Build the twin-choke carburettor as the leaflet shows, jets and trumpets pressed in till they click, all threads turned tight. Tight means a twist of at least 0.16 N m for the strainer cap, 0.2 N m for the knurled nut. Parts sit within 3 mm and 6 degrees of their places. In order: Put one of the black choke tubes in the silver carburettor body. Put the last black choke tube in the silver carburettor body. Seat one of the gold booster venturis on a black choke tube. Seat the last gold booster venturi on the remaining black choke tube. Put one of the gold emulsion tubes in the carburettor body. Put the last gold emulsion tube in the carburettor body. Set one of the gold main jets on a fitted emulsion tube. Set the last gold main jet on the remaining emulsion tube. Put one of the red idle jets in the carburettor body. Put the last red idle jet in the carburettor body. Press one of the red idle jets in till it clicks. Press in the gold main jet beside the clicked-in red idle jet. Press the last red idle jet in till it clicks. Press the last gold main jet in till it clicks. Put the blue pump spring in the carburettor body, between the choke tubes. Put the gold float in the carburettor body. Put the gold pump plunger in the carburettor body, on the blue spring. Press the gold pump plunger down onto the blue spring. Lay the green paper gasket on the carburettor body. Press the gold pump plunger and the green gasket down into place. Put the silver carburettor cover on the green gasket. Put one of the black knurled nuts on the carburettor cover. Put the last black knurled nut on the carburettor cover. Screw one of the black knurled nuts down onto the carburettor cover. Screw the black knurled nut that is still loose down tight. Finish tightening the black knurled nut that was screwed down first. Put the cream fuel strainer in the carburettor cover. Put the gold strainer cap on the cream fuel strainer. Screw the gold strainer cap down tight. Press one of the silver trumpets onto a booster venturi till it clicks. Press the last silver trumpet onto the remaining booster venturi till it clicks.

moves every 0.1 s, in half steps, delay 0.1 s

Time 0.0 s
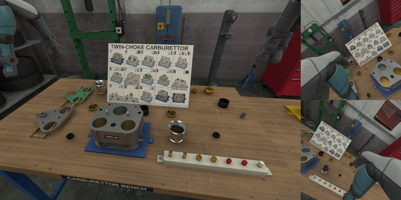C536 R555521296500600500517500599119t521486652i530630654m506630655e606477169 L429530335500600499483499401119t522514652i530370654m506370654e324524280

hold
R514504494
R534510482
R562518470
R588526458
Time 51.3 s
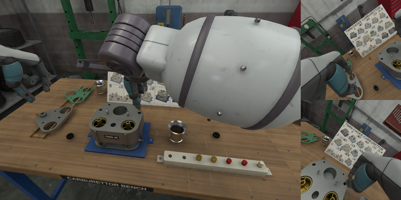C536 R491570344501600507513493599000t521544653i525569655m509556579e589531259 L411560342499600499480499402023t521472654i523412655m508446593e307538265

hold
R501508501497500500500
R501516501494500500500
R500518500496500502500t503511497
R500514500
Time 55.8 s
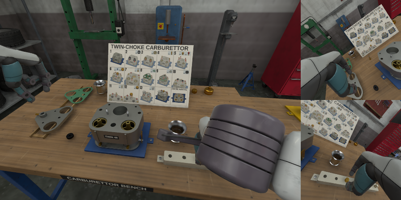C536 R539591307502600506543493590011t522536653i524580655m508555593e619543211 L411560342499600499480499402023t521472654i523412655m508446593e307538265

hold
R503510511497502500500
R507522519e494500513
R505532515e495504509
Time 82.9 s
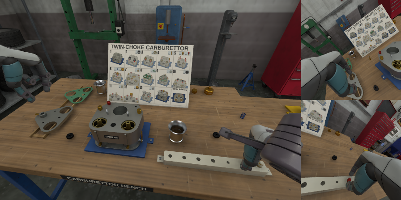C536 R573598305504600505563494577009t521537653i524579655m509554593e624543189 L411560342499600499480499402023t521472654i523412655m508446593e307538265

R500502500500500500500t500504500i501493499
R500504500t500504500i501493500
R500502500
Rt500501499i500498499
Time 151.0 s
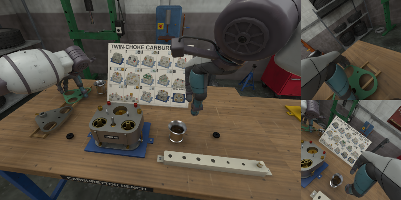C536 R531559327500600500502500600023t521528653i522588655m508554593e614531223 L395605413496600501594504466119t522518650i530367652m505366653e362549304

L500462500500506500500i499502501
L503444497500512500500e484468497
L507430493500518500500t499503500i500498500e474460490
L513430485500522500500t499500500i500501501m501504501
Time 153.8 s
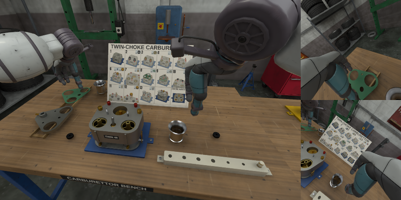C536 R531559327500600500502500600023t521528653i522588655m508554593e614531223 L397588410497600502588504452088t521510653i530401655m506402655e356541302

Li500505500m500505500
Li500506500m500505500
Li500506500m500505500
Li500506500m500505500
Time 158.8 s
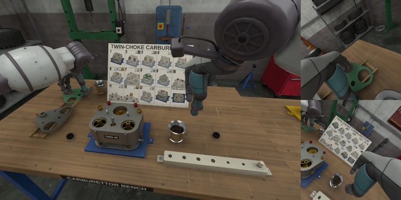C536 R531559327500600500502500600023t521528653i522588655m508554593e614531223 L399603411499600500595500468098t522501653i530383654m506382654e364549304

L501510499
hold
Li500502500m500501500
Lt500496500i500505500m500505500
Li500506500
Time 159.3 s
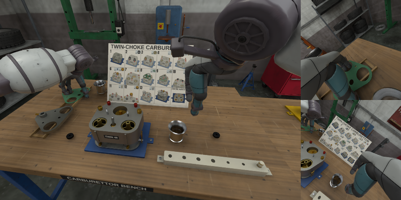C536 R531559327500600500502500600023t521528653i522588655m508554593e614531223 L400605411499600499595500468098t522501653i530383654m506382654e364549304

Lt500496500i500506500m500505500
Lt500496500i500506500m500505500
Lt500496500i500506500m500505500
Lt500496500i500506500m500505500
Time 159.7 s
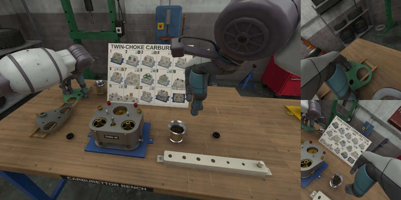C536 R531559327500600500502500600023t521528653i522588655m508554593e614531223 L400606411499600499595500468087t522497653i530391654m506388654e364549304

Lt500496500i500506500m500505500
Lt500496500i500506500m500505500
Lt500501500i501500500m500505500
Lm500505500
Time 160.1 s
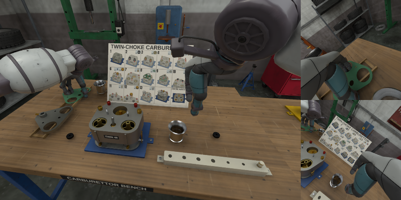C536 R531559327500600500502500600023t521528653i522588655m508554593e614531223 L400606411499600499595500468078t522493653i529397654m506394654e364549304

Lt500497500i500502500m499500500
Lt500493500i500504500m500499500
hold
Lm500501500
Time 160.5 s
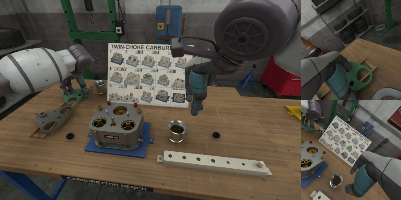C536 R531559327500600500502500600023t521528653i522588655m508554593e614531223 L400606411499600499595500468078t522494653i530397654m506395655e364549304

Li500504500
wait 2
L500496500
L500492500
L500488500
L500488500
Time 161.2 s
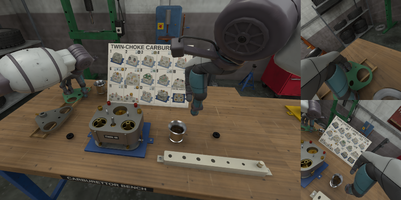C536 R531559327500600500502500600023t521528653i522588655m508554593e614531223 L400605411499600499595500468077t522493653i530397654m506395655e364549305

L500492500
hold
hold
L499478501500504500500
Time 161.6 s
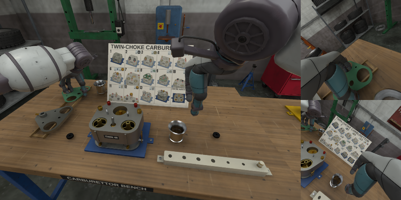C536 R531559327500600500502500600023t521528653i522588655m508554593e614531223 L400603411499600499595500468077t522493653i530397654m506395655e364549305

L500454500500508500500
L501430499500516500500
L504424496500524500500e471460487
L511428488500526500500e468460488
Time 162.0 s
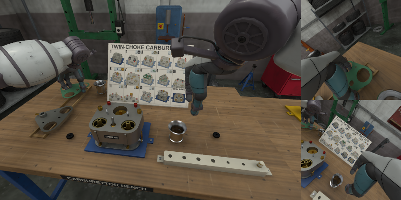C536 R531559327500600500502500600023t521528653i522588655m508554593e614531223 L400595411499600499593500463077t522493653i530397654m506395655e362545304

L520444478500524500500
L537464461500524500500
L549470448500526500500
L560474436500528500500e468490485
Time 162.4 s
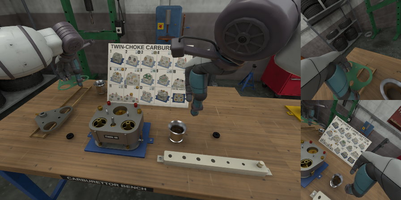C536 R531559327500600500502500600023t521528653i522588655m508554593e614531223 L404583406499600500584501446077t522493653i530397654m506395655e355539301

L565474430499530499500e472488486
L571476427499532499500e474490487
L571480427497532500500e480494490
L570480428497532500500e485494492
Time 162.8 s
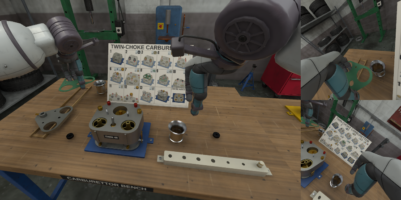C536 R531559327500600501502500600023t521528653i522588655m508554593e614531223 L417577391499600501570502429077t522493653i530397654m506395655e348537298

L570474428499530499500e490490494
L569478425499530499500e497488497
L571476427499532499500
L571478427497532500500
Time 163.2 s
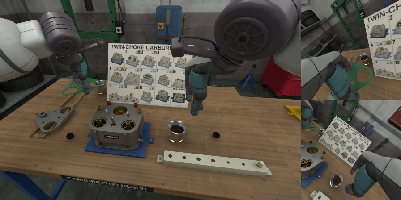C536 R531559327500600500502500600023t521528653i522588655m508554593e614531223 L432573375498600501552502415077t522493653i530397654m506395655e346535297

L571484427497532500500
L572486428497530500500e507492504
L571490427499530499500e512490505
L572494425499532499500e513494506
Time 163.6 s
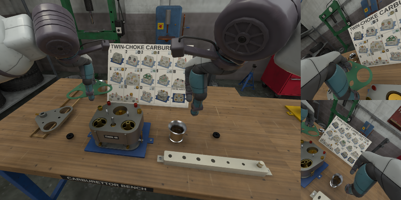C536 R531559327500600500502500600023t521528653i522588655m508554593e614531223 L446569360498600501531502405077t522493653i530397654m506395655e347534297

L572500425497532500500e520500510
L572500425497532500500e525496511
L571502427497530500500
L559506437499528499500
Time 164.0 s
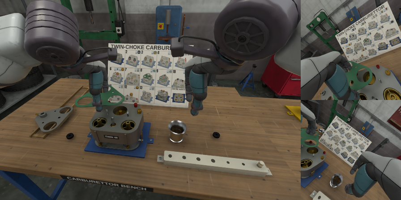C536 R531559327500600500502500600023t521528653i522588655m508554593e614531223 L461568344498600501509501400077t522493653i530397654m506395655e351532299

L547512451499524499500
L528518471499518499500
L515522486499514499500
L505516494
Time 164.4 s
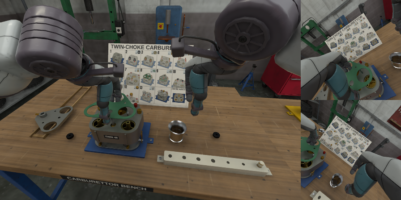C536 R531559327500600500502500600023t521528653i522588655m508554593e614531223 L471570333498600501491501400077t522493653i530397654m506395655e355534301

L501506499
L500500500
hold
hold
hold
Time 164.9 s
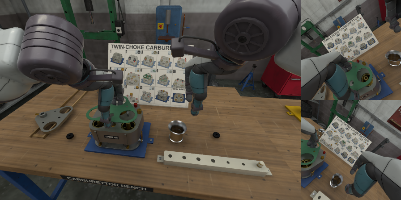C536 R531559327500600500502500600023t521528653i522588655m508554593e614531223 L472572332498600501488501401077t522493653i530397654m506395655e354535301

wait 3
L497508500500502500500
L497518500
L499520499e491504498
L500516500
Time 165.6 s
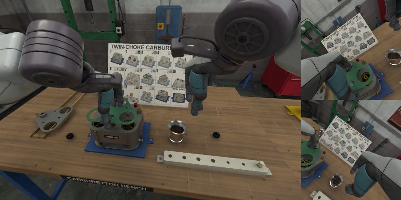C536 R531559327500600500502500600023t521528653i522588655m508554593e614531223 L471575332499600501487501401077t522493653i530397654m506395655e354537300

L500512500
L500512500499500499500
hold
Lt500495500i500505500m500503499
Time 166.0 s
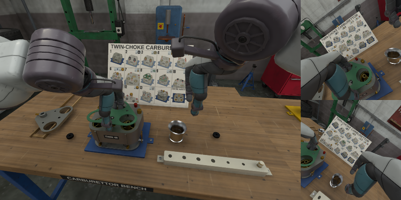C536 R531559327500600500502500600023t521528653i522588655m508554593e614531223 L471577332499600500487500401075t522491653i530398654m506395655e353537300

hold
hold
L500506500
L501512499t500497500i500503500
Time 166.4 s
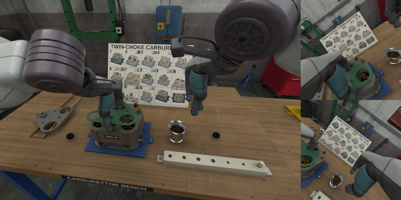C536 R531559327500600500502500600023t521528653i522588655m508554593e614531223 L471577332499600500487500401073t522491653i530399655m506396654e353538300

L501514499t500499500i500501500m500501500
L501512499t500503500i500499500m500499500
L501508499i500498500
L500504500503500500500t500503500i500498500m500498500
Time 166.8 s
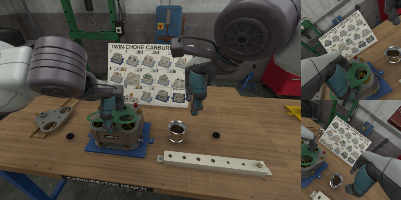C536 R531559327500600500502500600023t521528653i522588655m508554593e614531223 L472580332499600500487500401072t522490653i530399655m506396654e353539300

L500500500t500503500i500497500m500498500
L500500500500500500500t500505500i500493500m500495500
Lt500507500i500490500m500492500
Lt500507500i500490500m500491501
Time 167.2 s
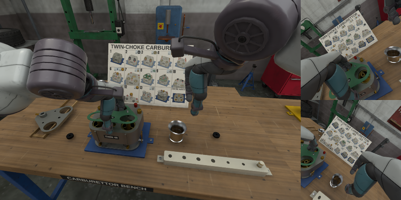C536 R531559327500600500502500600023t521528653i522588655m508554593e614531223 L472580332499600501487501401081t521494653i530394655m506393654e353539300

Lt500504500
Lt500501500
L500498500
L500484500
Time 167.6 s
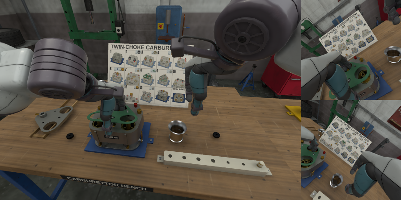C536 R531559327500600500502500600023t521528653i522588655m508554593e614531223 L472580332499600501487501401093t521499653i530386655m506385655e353539300

L500470500
L500462500
L500462500e503476500
L500464500e501472499
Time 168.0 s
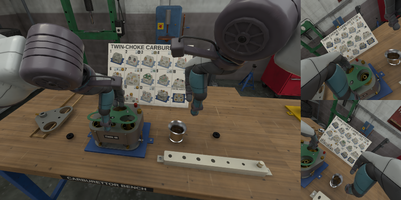C536 R531559327500600500502500600023t521528653i522588655m508554593e614531223 L472574332499600501487501401093t521499653i530386655m506385655e353537300

L500468500e503482500
L500480500e503488500
L500494500e500496500
hold
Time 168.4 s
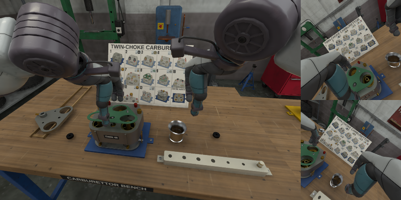C536 R531559327500600500502500600023t521528653i522588655m508554593e614531223 L472568332499600501487501401093t521499653i530386655m506385655e354533300

hold
Li500499500
Lt521488502i501489498m500495500
Lt554461495i503468489m500482500
Lt570429475i505453479m500452491
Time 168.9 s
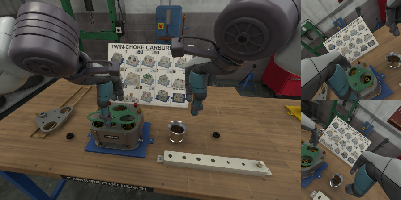C536 R531559327500600500502500600023t521528653i522588655m508554593e614531223 L472568332499600501487501401092t532494655i530379654m506382655e354533300

Lt550407451i507450468m500442481
Lt500407442i505469476m500452477
Li503486486
Lt483474483m500488489
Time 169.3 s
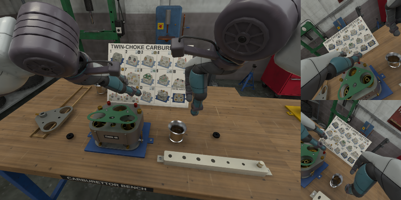C536 R531559327500600500502500600023t521528653i522588655m508554593e614531223 L472568332499600501487501401046t590390603i537326623m506321636e354533300

Lt494497500i496508509m500503502
Lt497517511i489545531m499548523
Lt485534515i488585536m500608509
Lt470550509i492595523m502617465
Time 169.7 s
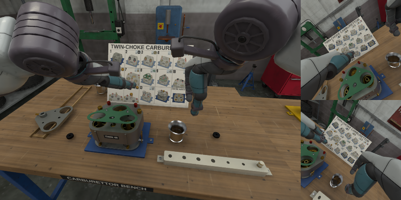C536 R531559327500600500502500600023t521528653i522588655m508554593e614531223 L472568332499600501487501401017t574384603i530349643m505343648e354533300

Lt461552496i499574503m504579440
Lt471536492
Lt482522494
Lt491504495i501505499m500501495
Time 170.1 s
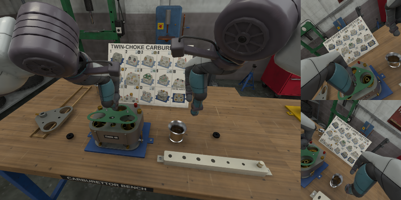C536 R531559327500600500502500600023t521528653i522588655m508554593e614531223 L472568332499600501487501401000t537441606i525434655m508445596e354533300

L499502499t497502497i500504499
L491506492t498501498
L485512487497500500500i500504499
L485514487t499500498
